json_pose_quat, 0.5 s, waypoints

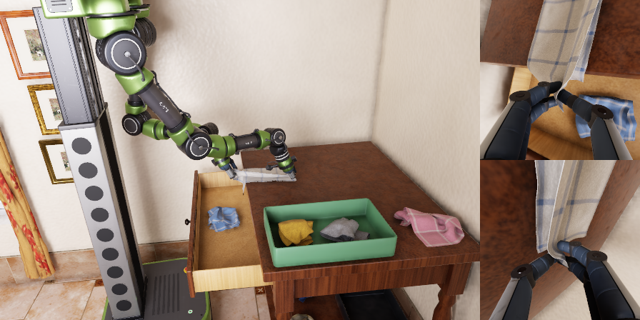R 663 45 795, 41 55 -73, -9 81 57, 0, tips 0 -4 145, 12 4 147, -12 1 146. L 415 93 795, 45 33 -83, 0 -93 -37, 0, tips 0 3 141, 12 -4 144, -12 -4 143. Base. Camera 258 -1309 1542, 12 89 -43, 99 -16 -5
{"right": {"position": [0.663, 0.045, 0.795], "rotation": [0.211, 0.022, 0.929, 0.303], "gripper": 0.000, "thumb": [0.000, -0.004, 0.145], "index": [0.012, 0.004, 0.147], "middle": [-0.012, 0.001, 0.146]}, "left": {"position": [0.415, 0.093, 0.795], "rotation": [0.184, -0.955, 0.042, -0.228], "gripper": 0.000, "thumb": [0.000, 0.003, 0.141], "index": [0.012, -0.004, 0.144], "middle": [-0.012, -0.004, 0.143]}, "base": [0.000, 0.000, 0.000]}

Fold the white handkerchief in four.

{"right": {"position": [0.667, 0.058, 0.806], "rotation": [0.211, 0.022, 0.929, 0.302], "thumb": [0.000, 0.027, 0.124], "index": [0.012, -0.022, 0.132], "middle": [-0.012, -0.022, 0.132]}, "left": {"position": [0.417, 0.105, 0.806], "rotation": [0.184, -0.955, 0.043, -0.228], "thumb": [0.000, -0.017, 0.127], "index": [0.012, 0.013, 0.134], "middle": [-0.012, 0.010, 0.135]}}
